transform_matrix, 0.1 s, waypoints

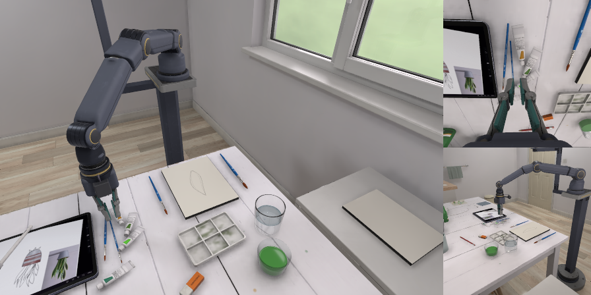R 600 -349 83, 6 0 -100, -5 100 0, 11. Camera 1123 -309 600, -72 38 -57, 46 89 1
matrix: -0.997 -0.052 0.061 0.600 -0.052 0.999 0.005 -0.349 -0.061 0.002 -0.998 0.083; gripper: 0.011

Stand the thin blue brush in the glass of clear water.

matrix: -0.996 -0.051 0.069 0.607 -0.051 0.999 -0.001 -0.362 -0.069 -0.004 -0.998 0.046
